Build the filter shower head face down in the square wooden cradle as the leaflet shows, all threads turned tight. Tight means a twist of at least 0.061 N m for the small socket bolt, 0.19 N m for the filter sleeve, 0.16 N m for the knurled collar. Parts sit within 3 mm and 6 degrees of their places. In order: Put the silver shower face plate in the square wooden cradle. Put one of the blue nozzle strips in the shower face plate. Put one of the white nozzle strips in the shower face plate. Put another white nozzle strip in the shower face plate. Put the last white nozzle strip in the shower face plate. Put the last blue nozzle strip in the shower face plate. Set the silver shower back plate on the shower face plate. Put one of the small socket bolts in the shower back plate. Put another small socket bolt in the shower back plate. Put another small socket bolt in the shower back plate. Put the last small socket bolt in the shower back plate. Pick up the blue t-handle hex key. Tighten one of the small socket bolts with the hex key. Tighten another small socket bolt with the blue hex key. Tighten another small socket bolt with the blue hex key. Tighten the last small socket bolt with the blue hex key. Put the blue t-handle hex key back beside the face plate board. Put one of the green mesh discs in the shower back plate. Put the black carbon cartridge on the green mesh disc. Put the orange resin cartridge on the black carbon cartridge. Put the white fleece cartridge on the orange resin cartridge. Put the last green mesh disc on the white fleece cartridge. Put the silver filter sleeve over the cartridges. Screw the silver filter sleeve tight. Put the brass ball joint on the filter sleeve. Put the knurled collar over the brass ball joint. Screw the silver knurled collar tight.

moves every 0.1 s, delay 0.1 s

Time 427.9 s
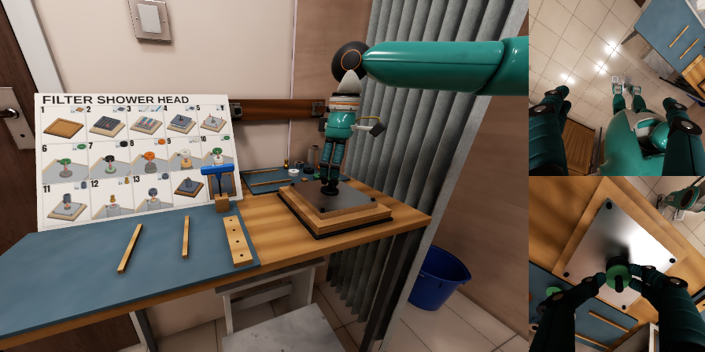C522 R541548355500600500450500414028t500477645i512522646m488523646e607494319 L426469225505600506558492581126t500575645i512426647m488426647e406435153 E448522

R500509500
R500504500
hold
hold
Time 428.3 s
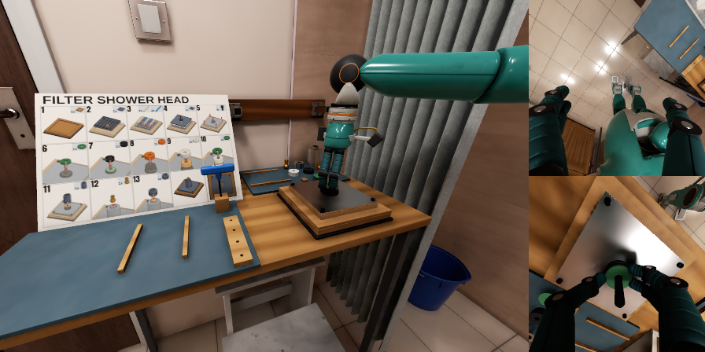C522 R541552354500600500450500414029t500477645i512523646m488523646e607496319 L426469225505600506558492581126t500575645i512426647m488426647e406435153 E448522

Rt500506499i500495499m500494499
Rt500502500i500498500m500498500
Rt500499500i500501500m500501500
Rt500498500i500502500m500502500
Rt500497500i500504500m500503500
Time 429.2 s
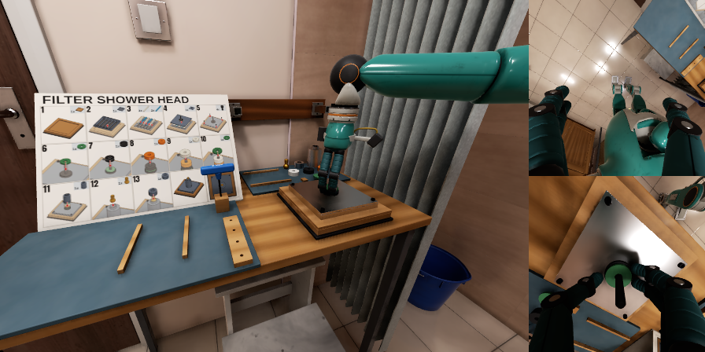C522 R541552354500600500450500414040t500471646i512528647m488529647e607495319 L426469225505600506558492581126t500575645i512426647m488426647e406435153 E448522

Ri500501500
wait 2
R500490500
R500479500
R501467501
R501459502
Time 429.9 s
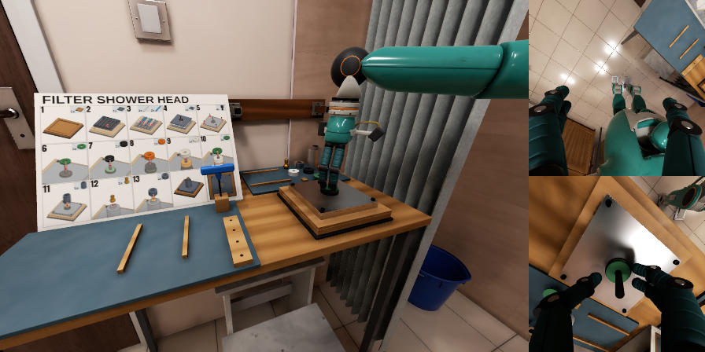C522 R541548354500600500450500414041t500470646i512529647m488529647e607494319 L426469225505600506558492581126t500575645i512426647m488426647e406435153 E448522

R501456510500499500500e497473508
R500460520500497500500e493466511
R500477531500491499500
R499496538500485500500
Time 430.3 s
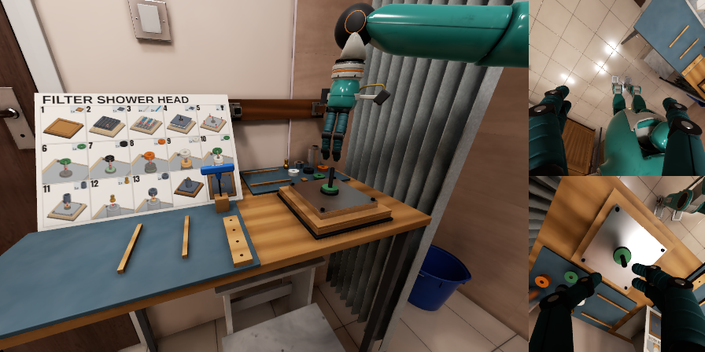C522 R541530359500600500451500413041t500470646i512529647m488529647e606483322 L426469225505600506558492581126t500575645i512426647m488426647e406435153 E448522

R499514543500483500500
R499523545500484500500
R498527546501485500500
R498529547502485501500
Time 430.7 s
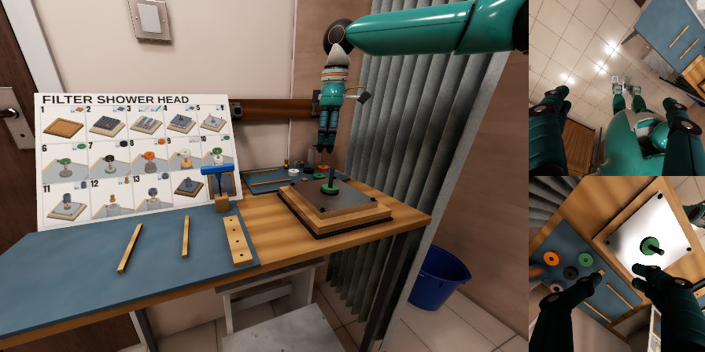C522 R541533376500600499472499404041t500470646i512529647m488529647e597477328 L426469225504600506558492581126t500575645i512426647m488426647e406435153 E448522

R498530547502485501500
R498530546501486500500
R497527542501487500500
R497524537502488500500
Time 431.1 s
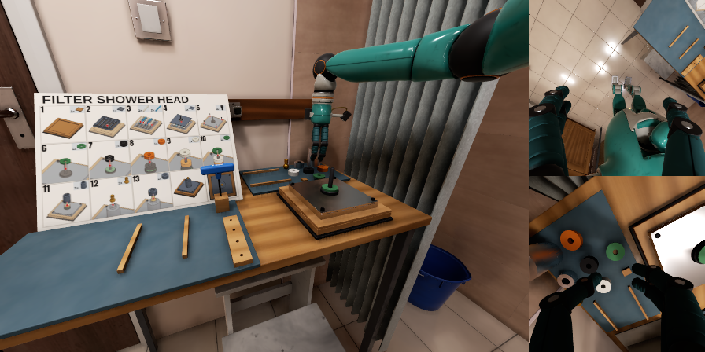C522 R541545396500600499493499400041t500470646i512529647m488529647e583487335 L426469225504600506558492581126t500575645i512426647m488426647e406435153 E448522

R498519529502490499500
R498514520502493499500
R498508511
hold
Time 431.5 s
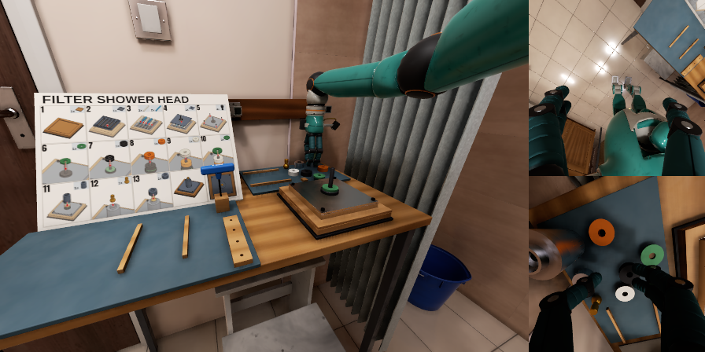C522 R541553409500600499507499400041t500470646i512529647m488529647e568492340 L426469225504600506558492581126t500575645i512426647m488426647e406435153 E448522

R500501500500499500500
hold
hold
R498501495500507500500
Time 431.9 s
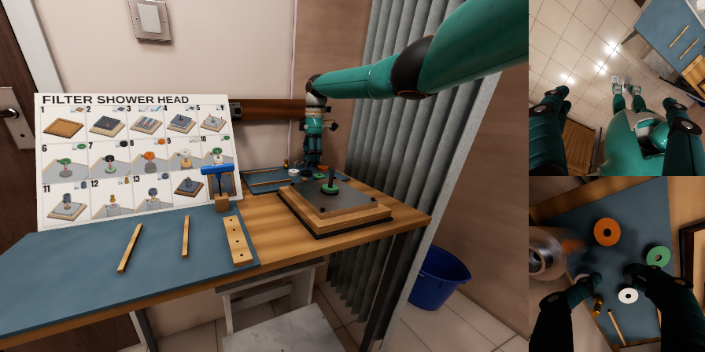C522 R541554410500600500509500400041t500470646i512529647m488529647e566492340 L426469225504600506558492581126t500575645i512426647m488426647e406435153 E448522

R496501490500513500500
R496500488500516500500
R496500488500516500500
R496501488499516500500
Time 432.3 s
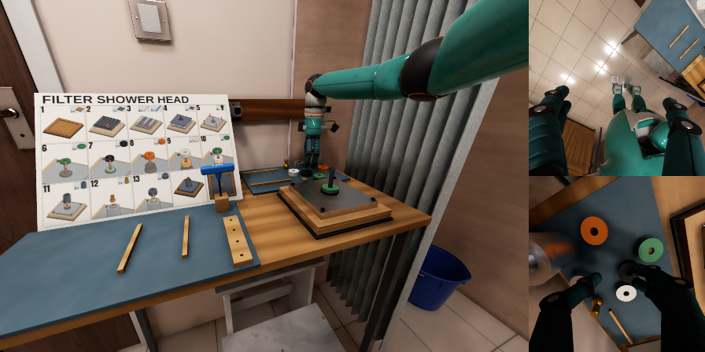C522 R539554407500600500493500400041t500470646i512529647m488529647e571493339 L426469225505600506558492581126t500575645i512426647m488426647e406435153 E448522

R496500489499515500500
R498500493500509500500
R499500498500503500500
hold
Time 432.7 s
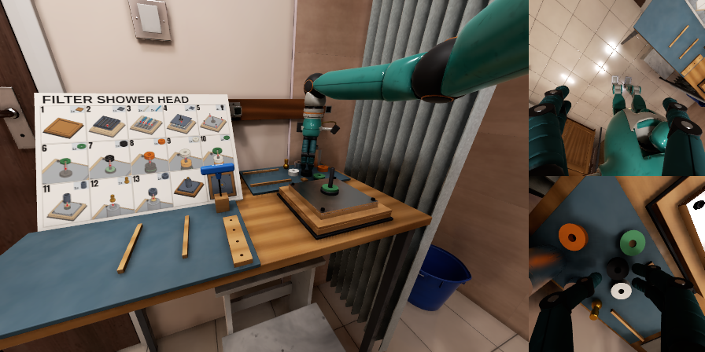C522 R538554402500600501474501403041t500470646i512529647m488529647e575493337 L426469225505600506558492581126t500575645i512426647m488426647e406435153 E448522

hold
R500505501
R499510501
R499512501
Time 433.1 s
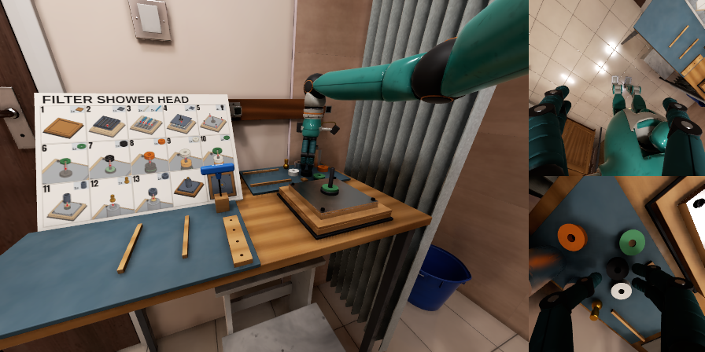C522 R538555403500600500474501404041t500470646i512529647m488529647e574494337 L426469225505600506558492581126t500575645i512426647m488426647e406435153 E448522

R499510501
R500510500
R500509500
R501506500499500500500
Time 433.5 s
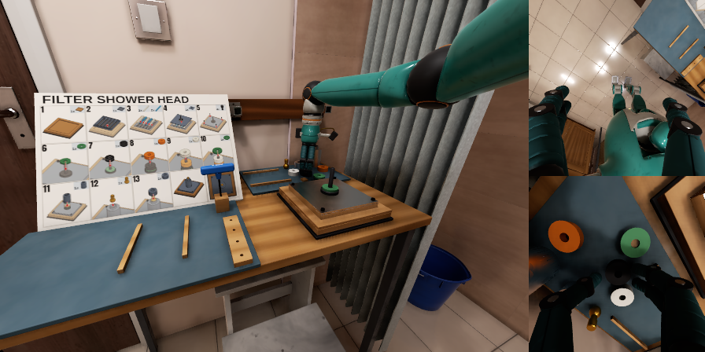C522 R537559403500600500474500404041t500470646i512529647m488529647e573496337 L426469225505600506558492581126t500575645i512426647m488426647e406435153 E448522

R500502500
hold
Rt500504500i500496500m500496500
Rt500505500i500495500m500495500
